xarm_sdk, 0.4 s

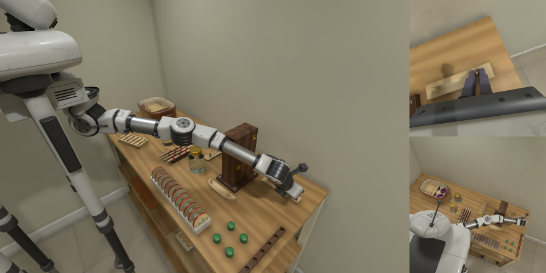R 698 -651 833, 57 -16 -81, -27 -96 0, 10. Base. Camera 73 -778 1456, 61 60 -53, 68 -73 -4
arm.set_servo_cartesian([697.9, -650.6, 833.0, -180.0, -36.1, -15.5])
arm.set_gripper_position(79)
base.move(0.0, 0.0, 0.0)

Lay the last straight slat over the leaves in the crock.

arm.set_servo_cartesian([698.0, -650.5, 849.5, -180.0, -36.1, -15.4])
arm.set_gripper_position(0)
base.move(0.0, -0.1, 0.0)
